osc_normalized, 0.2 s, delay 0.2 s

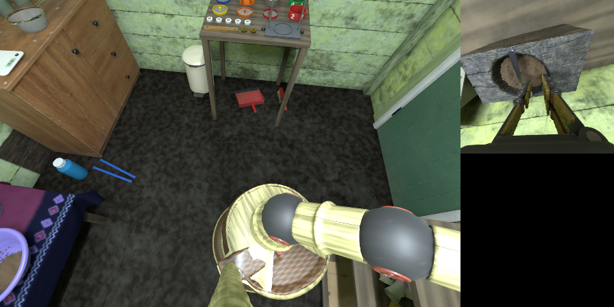R -634 -575 993, -29 -27 -92, 66 -75 1, 24. Base. Head -25 64. Camera 19 159 1486, 40 -18 -90, -42 -91 0

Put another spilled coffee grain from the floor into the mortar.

[0.346, -0.045, 0.004, 0.072, -0.079, 0.092, 0.63, 0.000, 0.000, 0.000, 0.000, 0.000]
